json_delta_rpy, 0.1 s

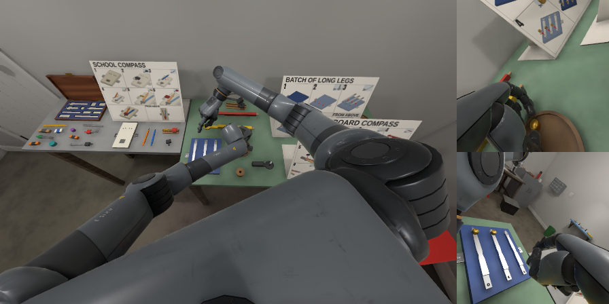R 580 -131 108, -4 17 -98, -22 96 17, 0, tips 35 77 94, 30 110 120, 6 40 65, -13 38 59. L 472 -273 8, 0 1 -100, -58 82 0, 12, tips 18 -26 108, 26 -66 109, 6 -43 75, -13 -40 67. Base. Head -24 61. Camera 110 -26 696, 44 -19 -88, -40 -92 0

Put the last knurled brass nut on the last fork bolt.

{"left": {"grip": 0.04}}
